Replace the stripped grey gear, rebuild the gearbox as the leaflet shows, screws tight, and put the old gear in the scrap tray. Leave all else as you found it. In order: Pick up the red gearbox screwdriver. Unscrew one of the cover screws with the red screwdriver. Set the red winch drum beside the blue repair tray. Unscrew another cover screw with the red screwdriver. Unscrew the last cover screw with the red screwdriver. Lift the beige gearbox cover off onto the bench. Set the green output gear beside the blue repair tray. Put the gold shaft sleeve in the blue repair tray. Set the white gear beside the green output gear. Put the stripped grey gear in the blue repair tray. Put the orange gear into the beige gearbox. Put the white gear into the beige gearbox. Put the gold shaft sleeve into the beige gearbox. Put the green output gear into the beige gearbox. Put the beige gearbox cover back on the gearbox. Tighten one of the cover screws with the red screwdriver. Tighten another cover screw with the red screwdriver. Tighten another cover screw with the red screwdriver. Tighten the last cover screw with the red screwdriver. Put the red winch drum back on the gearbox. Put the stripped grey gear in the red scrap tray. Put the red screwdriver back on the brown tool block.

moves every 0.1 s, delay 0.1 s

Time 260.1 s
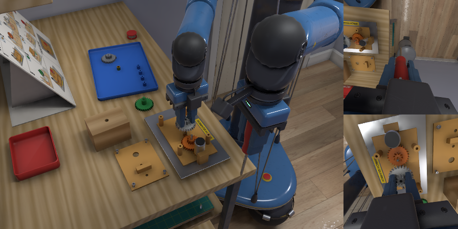C546 R510663402500600500411500455021e524607481 L538625352500600500534500406027e588583412

R500507500
R500508500
R500505500499500500500
hold
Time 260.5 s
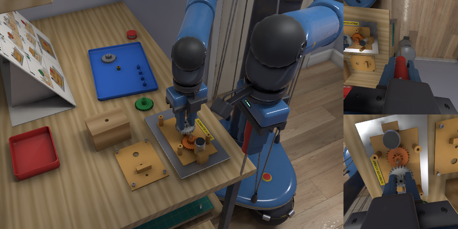C546 R510666402500600500411500455021e524607481 L538625352500600500534500406027e588583412

hold
R500504500
R500509500
R500511500
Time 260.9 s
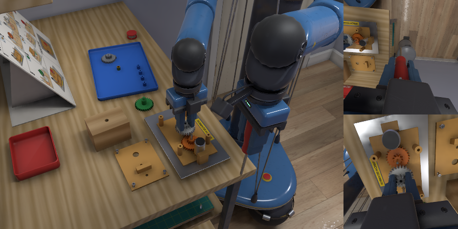C546 R510668402500600500411500455021e524607481 L538625352500600500534500406027e588583412

R500511500
R500507500
hold
hold
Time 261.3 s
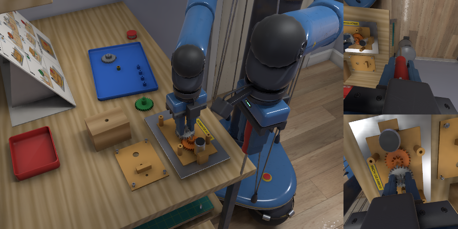C546 R510671402500600500411500455021e524607481 L538625352499600500534500406027e588583412

R500501500500500500521
hold
hold
hold
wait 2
